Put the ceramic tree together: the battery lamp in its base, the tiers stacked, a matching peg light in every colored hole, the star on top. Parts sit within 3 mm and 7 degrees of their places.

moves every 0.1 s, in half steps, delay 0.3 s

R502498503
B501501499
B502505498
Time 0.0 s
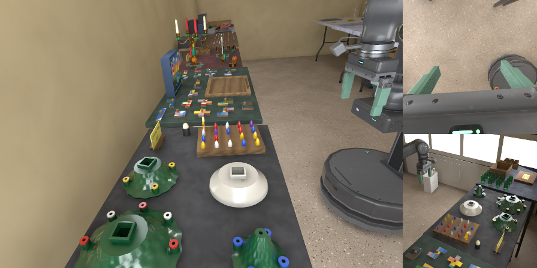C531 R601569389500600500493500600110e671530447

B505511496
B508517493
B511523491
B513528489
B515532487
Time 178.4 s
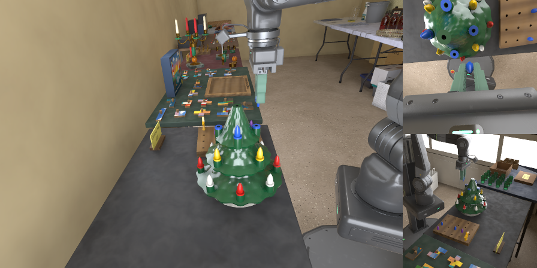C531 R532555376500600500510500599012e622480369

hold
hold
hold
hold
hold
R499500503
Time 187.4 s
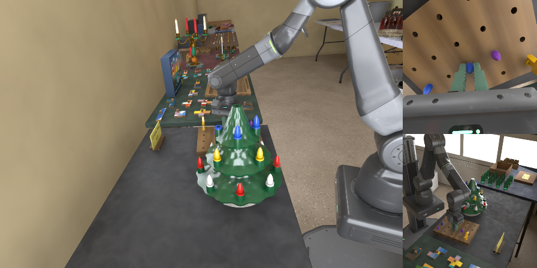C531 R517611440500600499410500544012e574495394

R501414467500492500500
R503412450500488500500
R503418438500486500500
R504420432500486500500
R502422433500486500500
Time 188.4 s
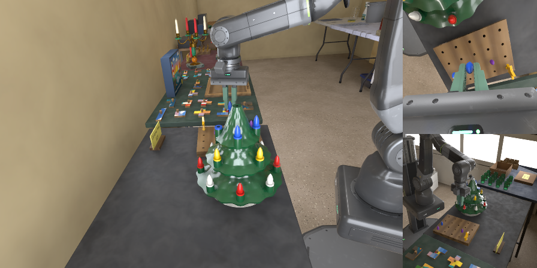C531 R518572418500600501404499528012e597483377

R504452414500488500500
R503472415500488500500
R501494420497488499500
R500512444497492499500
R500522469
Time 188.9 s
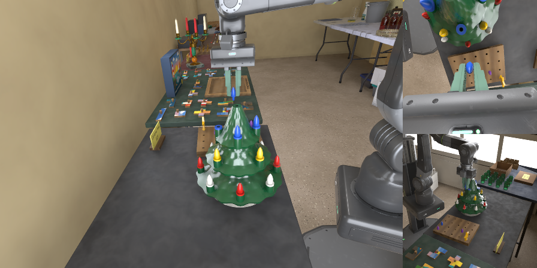C531 R519556396500600501401499515012e607481370

R500516488
hold
hold
hold
hold
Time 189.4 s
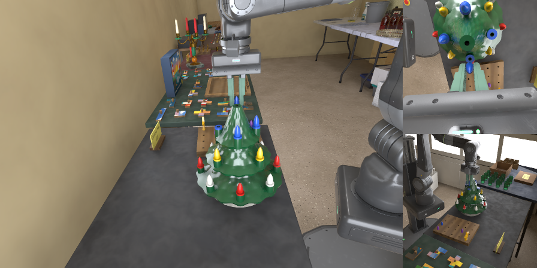C531 R518559385500600500401500511012e608481369

hold
R501500502
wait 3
R503508501
R503514501500498500500
R501510502
hold
hold
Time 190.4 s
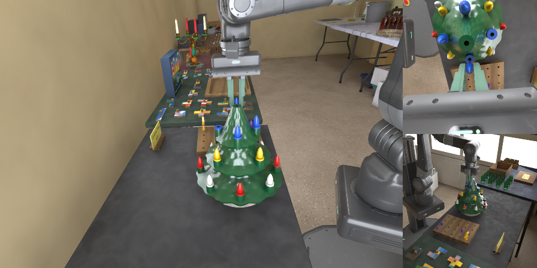C531 R519560385500600500401500510012e607481369

hold
R503508501
R503518501
R500520500
R500518500
R503516501
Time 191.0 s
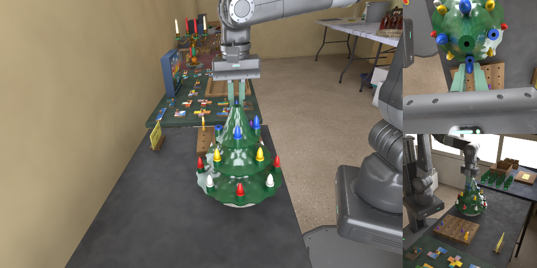C531 R519562386500600500400500510012e607481369

R503516501
R500518500
R500518500
R502514499
R502512499
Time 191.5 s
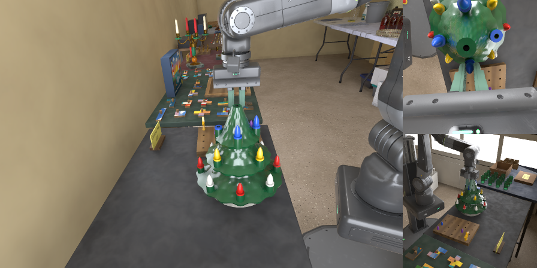C531 R519567386500600500400500510012e606481369

R502506499
R502500499
R502498499
hold
hold
R503498501500500500515
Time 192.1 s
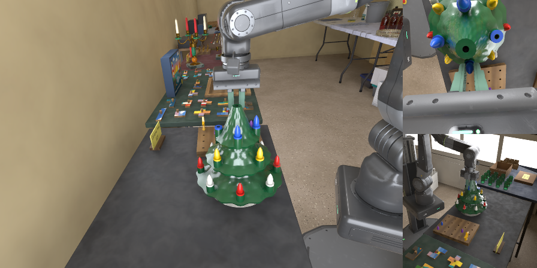C531 R518567386500600500400500510012e605481369

hold
hold
R500498500
hold
hold
R503488505
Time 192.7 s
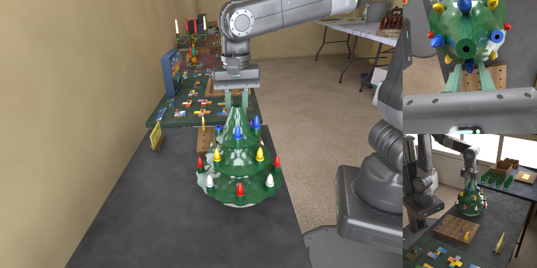C531 R518567386500600500400500510027e605481369

R506466518
R512462539500494500500
R524476567500482500500
R532500586500474500500
R536526592500468500500
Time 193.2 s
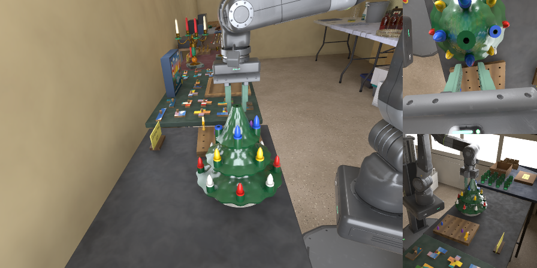C531 R520562390500600500400500508027e607481370

R537548590500466500500
R537560585503466501500
R536568581503466501500
R534574577502466499500
R534576573500466500500
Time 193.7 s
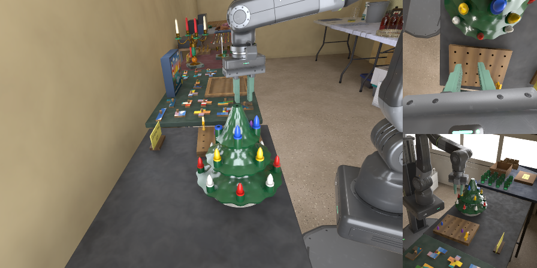C531 R529570414500600500402500479027e607481374

R534576573501466502500
R531576568503466501500
R526576559502468499500
R520568542502476499500
R512552523501484502500
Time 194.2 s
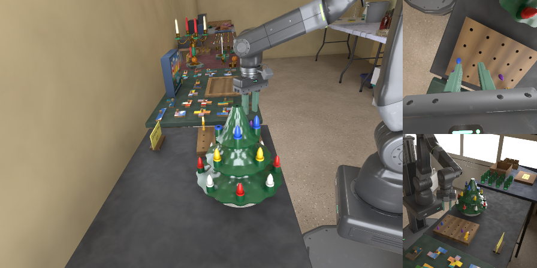C531 R537588432500600499412499452027e600483381

R504532507
R503514501
R502500499502500499500
hold
R499498498
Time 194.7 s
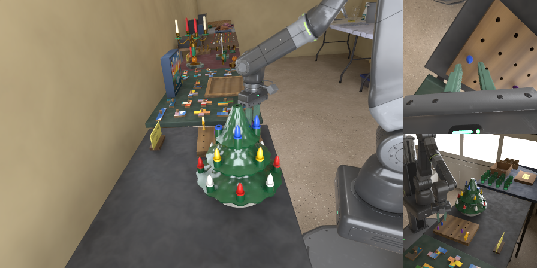C531 R540603440500600500421499438027e592486389

R499510498
R502530499
R502538499
R502536499
R502524499
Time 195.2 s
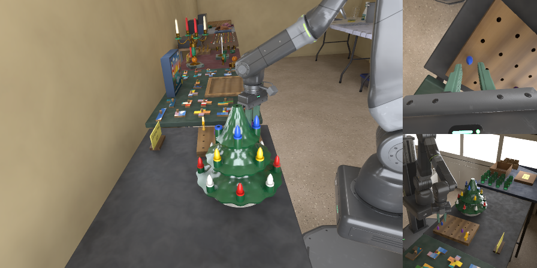C531 R540606440500600500422500438027e590487390

hold
hold
R502498499500500500472
hold
hold
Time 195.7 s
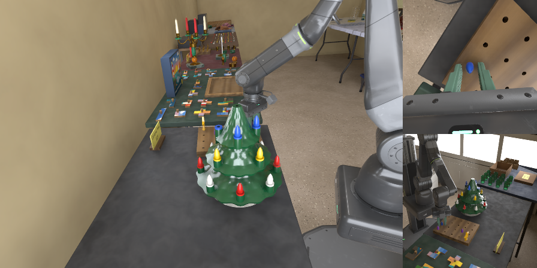C531 R540611440500600500421500438027e587489392

hold
hold
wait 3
R502470499
R500438496500498500500
R489418478500492500500
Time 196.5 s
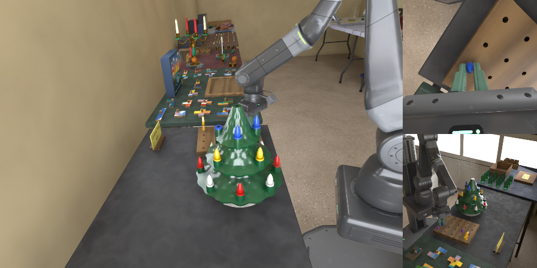C531 R540611440500600500421500438012e587489392

R478416459500484500500
R468418442500478500500
R462426432498476501500
R457430428498474501500
R455432429500474500500
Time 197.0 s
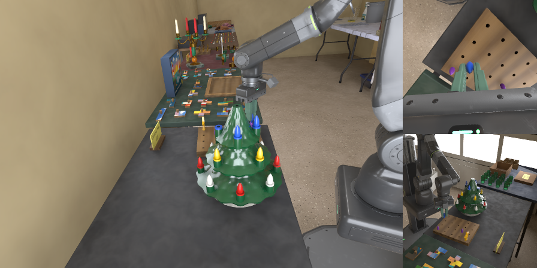C531 R537593434500600501427500432012e595485385

R454430430500474500500
R455428432498474501500
R455428432497474499500
R455430429499474498500
R455436424500474500500
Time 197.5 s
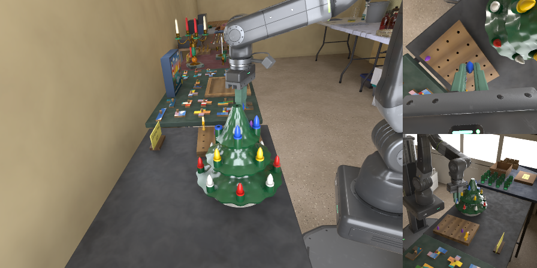C531 R523572413500600501448500415012e602482375

R456442422498474501500
R454454415498474501500
R456466410498474501500
R461488411500476500500
R470508422500480500500
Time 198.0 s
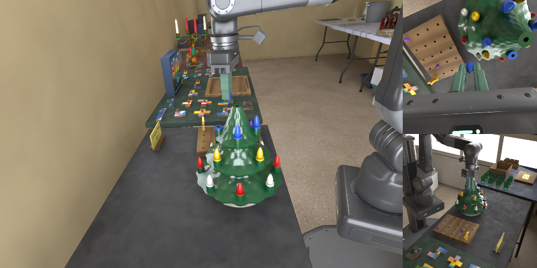C531 R511555392500600500471500404012e600482371

R485522448498486501500
R499528475498492501500
R505518492
hold
hold
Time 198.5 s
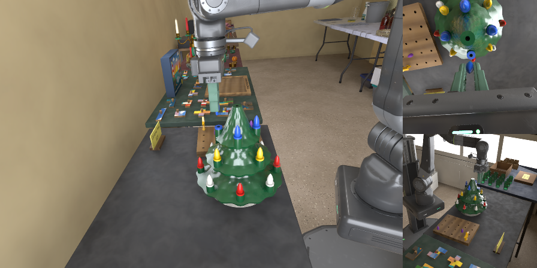C531 R504557375500600500486500401012e595483367

hold
R503506501
R503514501
hold
hold
hold
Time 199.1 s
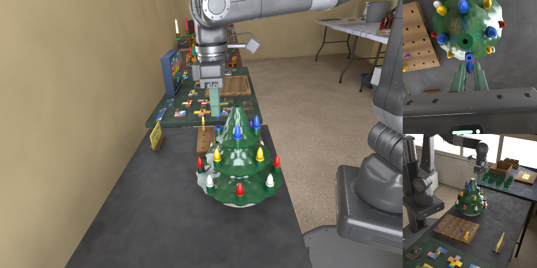C531 R505560374500600500487500401012e595483367

R501510502
R501520502
R501520502
R501516502
R503516501
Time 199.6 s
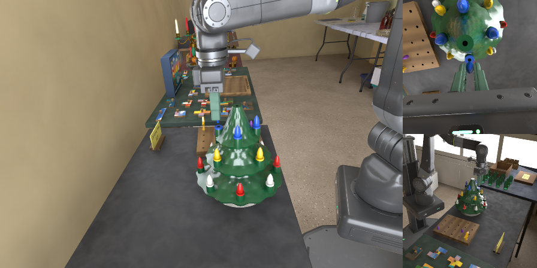C531 R504562374500600500487500401012e595484367

R502516499
R500520500
R502522499
R503518501
hold
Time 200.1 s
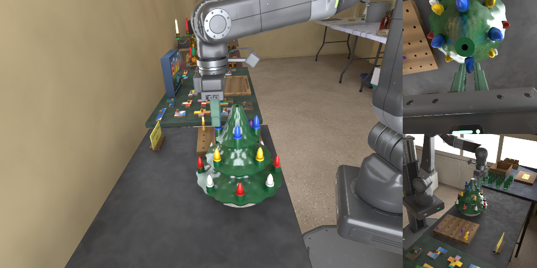C531 R504566374500600500487500401012e593484366

R503504501
R503500501
R502498499
hold
hold
R501498502
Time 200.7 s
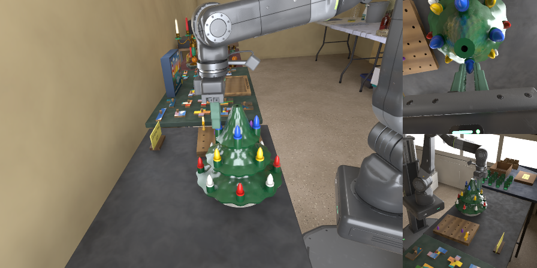C531 R504567374500600500487500401012e593484366

hold
hold
R503498501500500500515
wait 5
R497486502
R488464507
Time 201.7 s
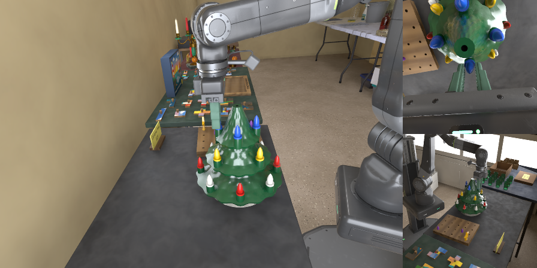C531 R504567374500600500487500401027e593484367

R483456522500508500500
R481464546500522500500
R482478564500532500500
R486494574500538500500
R488506577500538500500
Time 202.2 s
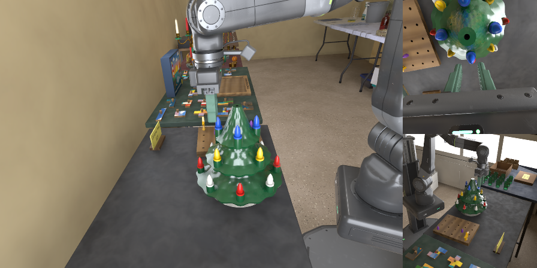C531 R501560378500600500482500402027e591485368

R489512576501538502500
R493520574501538502500
R496524572500538500500
R496528572500538500500
R498530571500536500500
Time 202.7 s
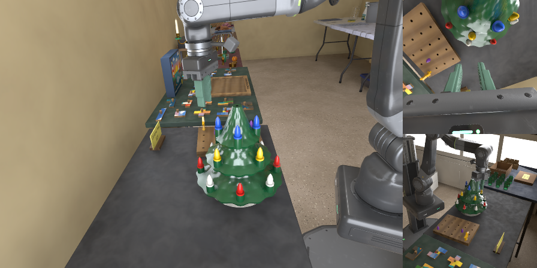C531 R497560396500600500453500412027e586486372

R500532570502536499500
R499534568503538501500
R499534568501538502500
R499534568500538500500
R497534569500538500500
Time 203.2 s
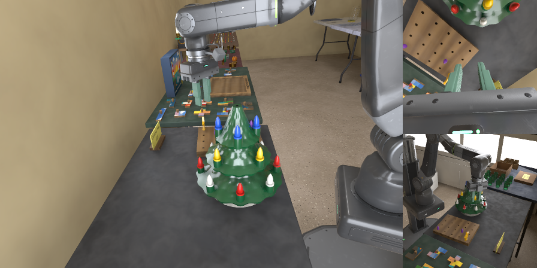C531 R496568416500600500425500434027e579490380

R496534568501536502500
R498534567501536502500
R498538567502538499500
R496544563502538499500
R496550556500538500500
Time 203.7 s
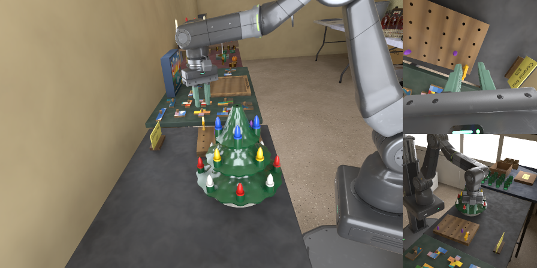C531 R495578435500600500406500465027e572495389

R498548540500530500500
R500542523501520502500
R501528509501510502500
R501510502
R502500499
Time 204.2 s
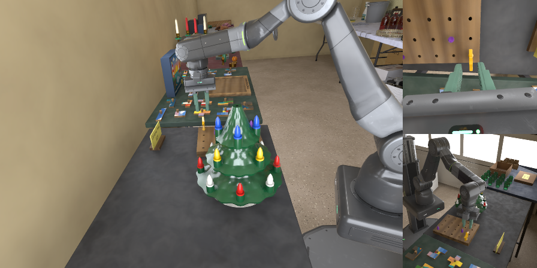C531 R493592451500600500400500500027e563503399

R502498499
hold
hold
hold
R501498497
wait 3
R502516499
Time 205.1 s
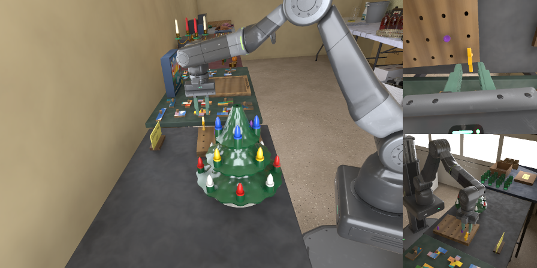C531 R493594452500600500400500503027e563503399

R501534497
R499544498
R500544500500502500500
R502536499
R503526498
R502512499
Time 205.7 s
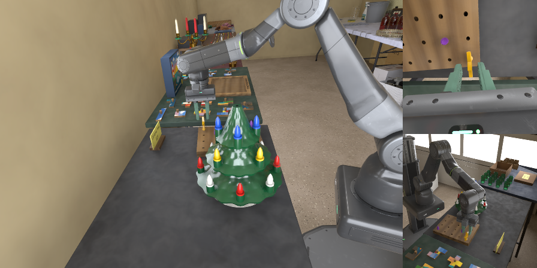C531 R493602451500600500400500503027e560506400

hold
hold
R502498499500500500472
hold
hold
hold
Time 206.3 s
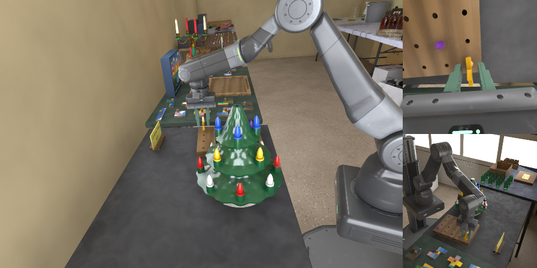C531 R493607451500600500400500504027e559507401

hold
hold
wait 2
R502468499
R502436496
R508414482
